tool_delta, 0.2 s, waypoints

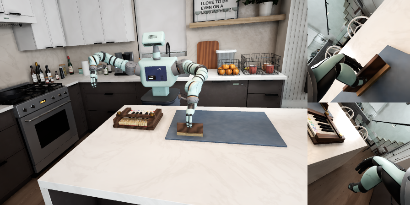R -473 328 1458, -1 100 0, -2 0 -100, 38, tips 13 14 104, 20 64 105, 5 64 105. L 158 469 959, 0 100 0, 25 0 97, 18, tips 13 -24 104, 20 -55 106, 6 -55 105. Base. Camera 1450, -3 33 95, 100 8 0

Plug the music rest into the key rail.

R500500500500500500499t500500500i500501500 L500500500500500500490t500495500i500505500m500505500 B500500500
